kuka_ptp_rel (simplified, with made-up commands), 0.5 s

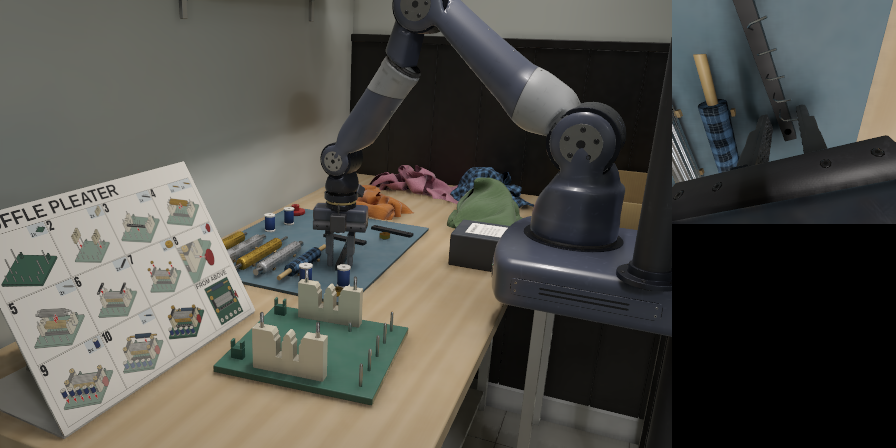R joints 4 60 87 0 34 70, 519 -29 23, -1 0 -100, -96 -27 1, 31. Torso joints 578. Base. Camera 5 1119 510, 40 -87 -31, -91 -42 2

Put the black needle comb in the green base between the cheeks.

PTP_REL {A1 -0.13, A2 -0.03, A3 0.16, A4 -0.65, A5 -0.42, A6 0.68}
GRIP(0.0)
